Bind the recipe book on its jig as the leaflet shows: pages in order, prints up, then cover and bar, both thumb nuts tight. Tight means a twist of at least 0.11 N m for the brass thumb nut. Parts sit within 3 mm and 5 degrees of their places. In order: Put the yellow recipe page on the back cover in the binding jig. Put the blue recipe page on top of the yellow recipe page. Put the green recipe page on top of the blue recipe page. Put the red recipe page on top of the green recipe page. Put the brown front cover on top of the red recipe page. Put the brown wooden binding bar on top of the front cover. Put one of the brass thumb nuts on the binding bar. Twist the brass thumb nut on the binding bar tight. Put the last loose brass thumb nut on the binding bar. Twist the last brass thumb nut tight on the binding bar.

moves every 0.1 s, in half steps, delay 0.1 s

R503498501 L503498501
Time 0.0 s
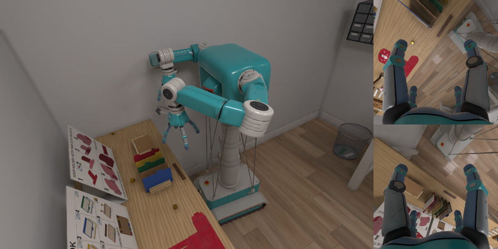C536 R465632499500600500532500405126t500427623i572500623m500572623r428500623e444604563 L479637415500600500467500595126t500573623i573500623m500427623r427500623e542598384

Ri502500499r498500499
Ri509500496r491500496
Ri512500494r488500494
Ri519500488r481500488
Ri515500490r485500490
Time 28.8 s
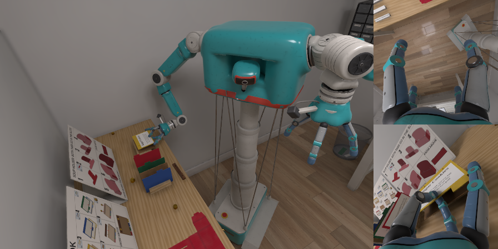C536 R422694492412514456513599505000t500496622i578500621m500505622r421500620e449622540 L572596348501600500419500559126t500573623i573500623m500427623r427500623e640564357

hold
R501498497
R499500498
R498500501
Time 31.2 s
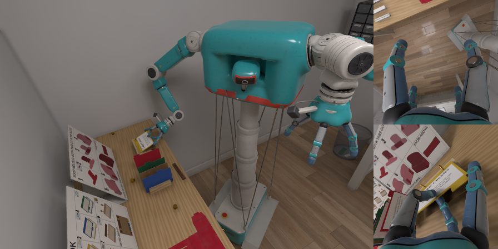C536 R421694491416534457531594513003t500492622i578500621m500509622r420500620e443614542 L572596348501600500419500559126t500573623i573500623m500427623r427500623e640563357

Ri501500500
R503498501
R506500503
R510502506
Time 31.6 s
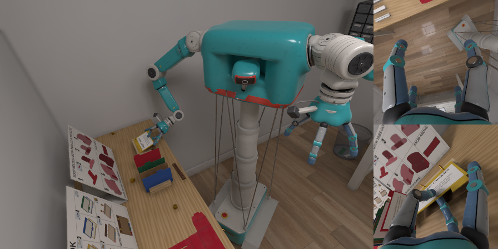C536 R421694491416534457531594513004t500492622i579500621m500509622r420500620e443614542 L572596348501600500419500559126t500573623i573500623m500427623r427500623e640563357

R513504507
R513506507
R514506509
R514504509
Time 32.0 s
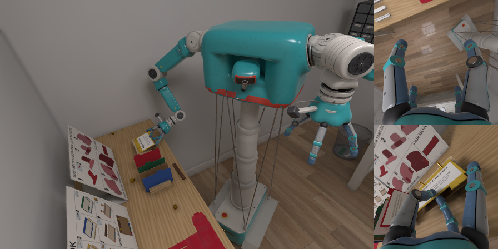C536 R424696492416533457531594513004t500492622i579500621m500510622r420500620e445616542 L572596348501600500419500559126t500573623i573500623m500427623r427500623e640563357

R515500508i501500499r499500500
R513498507t500499500i506500496r492500496
R509498504t500498501i508500495m500501501r489500493
Ri511500493
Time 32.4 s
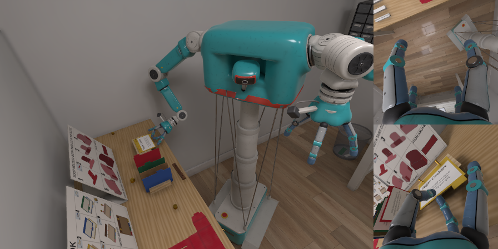C536 R427696494416533457531594513005t500491622i581500619m500510622r416500618e446616543 L572596348500600500419500559126t500573623i573500623m500427623r427500623e640563357

Ri511500493r493500495
Ri509500493r493500494
hold
Ri503500497
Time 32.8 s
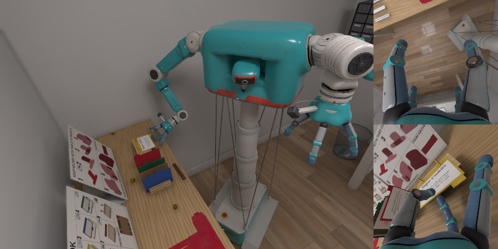C536 R427696494416534457531594513007t500490623i592500612m500511623r407500611e446616543 L572596348501600500419500559126t500573623i573500623m500427623r427500623e640563357

R500498500i503500497
Ri502500498
Ri504500496
R500498500
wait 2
R502454495497506495500t500498500m500502500
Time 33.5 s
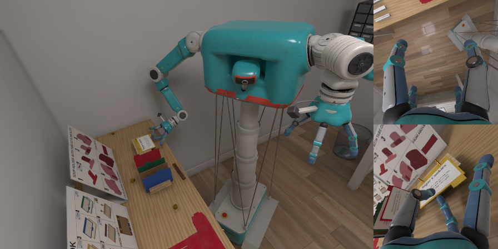C536 R427697494416534457531594513007t500490623i592500612m500511623r404500609e446617543 L572596348500600500419500559126t500573623i573500623m500427623r427500623e640563357

R502412487495514487500
R500406475493524479500t500498500e465438507
R505424463491532471500e472456490
R509442448489536467500
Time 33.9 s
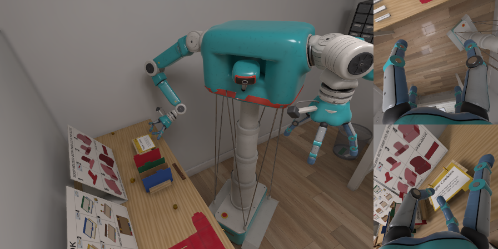C536 R427681490416542467543590505011t500488623i592500612m500512623r404500609e439605544 L572596348501600500419500559126t500573623i573500623m500427623r427500623e640563357

R512456437488538465500
R515466422488536465500
R519474411490536464500
R519482399490538464500
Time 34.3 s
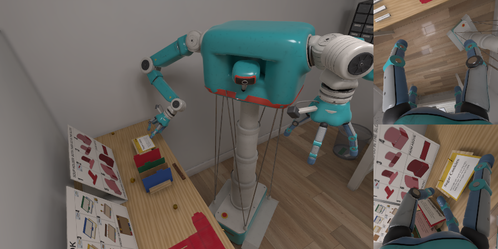C536 R430673475423561484563575482012t500487623i592500612m500513623r404500609e436606534 L572596348501600500419500559126t500573623i573500623m500427623r427500623e640563357

R521490389488538465500
R522494384488536465500
R522496384490536464500
R522498384490536464500
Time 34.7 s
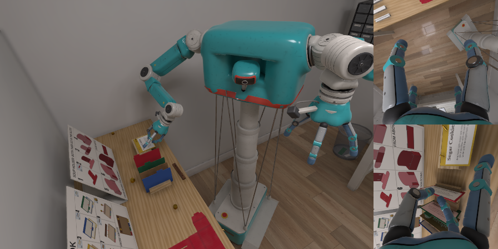C536 R435672451439579497572555458012t500487623i592500612m500513623r404500609e439614514 L572596347500600500419500559126t500573623i573500623m500427623r427500623e640563357

R523502389488536465500
R520504397488536465500
R517504407488538465500
R515504422488538465500
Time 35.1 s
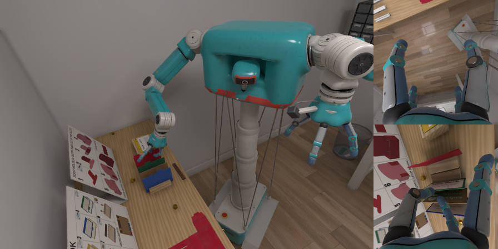C536 R439673428462592504569531434012t500487623i592500612m500513623r404500609e445618495 L572596347500600500419500559126t500573623i573500623m500427623r427500623e640563357

R513506434488536465500
R509506448489536467500
R506504460488534468500
R504502473490526476500
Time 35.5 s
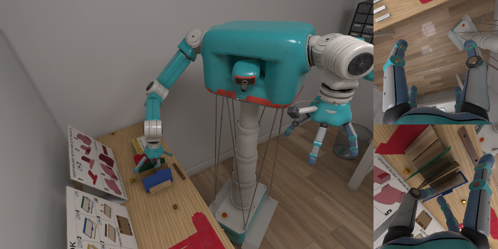C536 R442675414488599503553509415012t500487623i592500612m500513623r404500609e450619485 L572596347501600500419500559126t500573623i573500623m500427623r427500623e640563357

R501502486493518483500
R502500495
R500500500499502498500
R501498502
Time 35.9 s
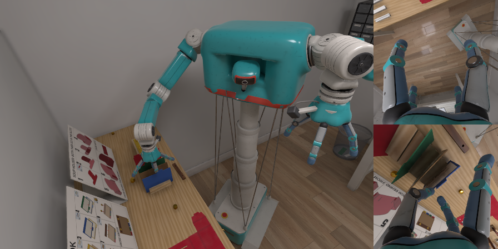C536 R443675411499600499543500410012t500487623i592500612m500513623r404500609e451619484 L572596347501600500419500559126t500573623i573500623m500427623r427500623e640563357

hold
hold
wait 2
R502496504
hold
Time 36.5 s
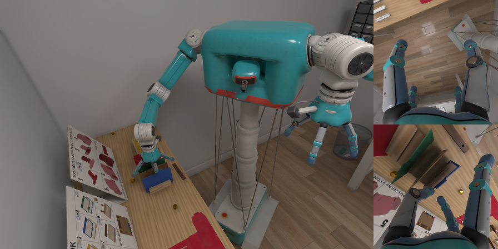C536 R443675411499600499544500410012t500487623i592500612m500513623r404500609e451619484 L572596347501600500419500559126t500573623i573500623m500427623r427500623e640563357

hold
R501498502
hold
R501508502
R501524502499500498500
R501534502
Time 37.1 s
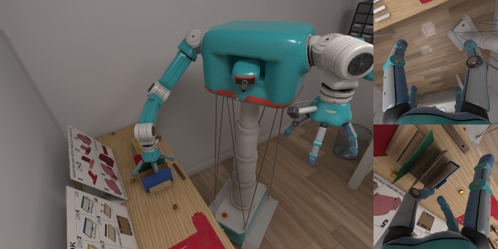C536 R443677411499600499544500410012t500487623i592500612m500513623r404500609e452620484 L572596347501600500419500559126t500573623i573500623m500427623r427500623e640563357

R501536502
R503530501500500500500t500505500m500495500
R503522501
R501512502t500506500m500494500
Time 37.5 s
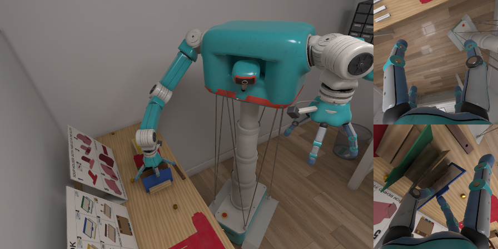C536 R443685411500600499543499410008t500490623i592500612m500511624r404500609e454621483 L572596347501600500419500559126t500573623i573500623m500427623r427500623e640563357

Rt500506500m500494500
Rm500495499
Rt500508495i503500497m500487492r501500501
Rt500518486i501500499m500473478r505500504
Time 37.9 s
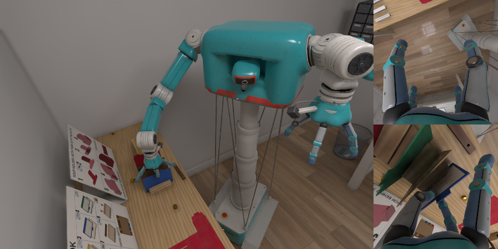C536 R443686411500600499543499410000t500495624i592500612m500507624r404500609e454622483 L572596347501600500419500559126t500573623i573500623m500427623r427500623e640563357

R501482502t500525477i498500501m500464464
R501456502t500525478i496500503m500466466r505500504
R498428501t500525479i496500503m500466467r505500504
R500410500t500524480r505500504
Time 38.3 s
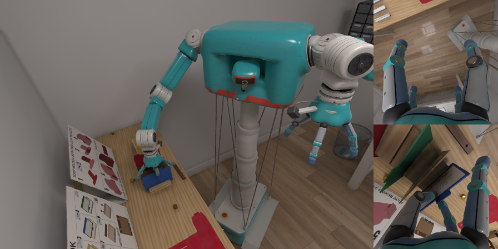C536 R443680411500600499543499410000t500496622i587500616m500505622r409500613e452620484 L572596347501600500419500559126t500573623i573500623m500427623r427500623e640563357

R499402503502498504500i499500500r506500504
R499402507503492510500r506500504
R496408518506484520500r506500504
R495420530511474530500i502500499r506500503e467458506
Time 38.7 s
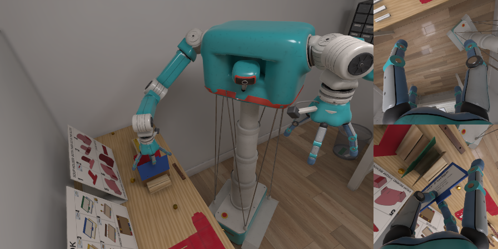C536 R443660412494600500547503412000t500496622i582500619m500505622r416500617e446614485 L572596347501600500419500559126t500573623i573500623m500427623r427500623e640563357

R493438542512468536500e462454513
R490458553513466538500
R485478567514464540500r504500502
R481492580514464540500
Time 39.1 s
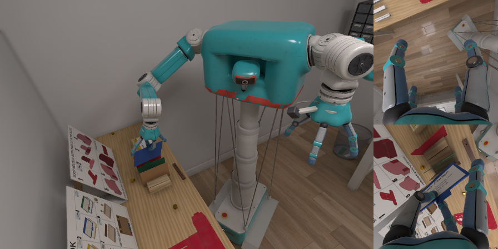C536 R440649422467594505562526426000t500496622i584500618m500505622r420500620e439606491 L572596347501600500419500559126t500573623i573500623m500427623r427500623e640563357

R477506594514466540500
R476518605514466540500
R475526611514466540500
R474532613513466538500
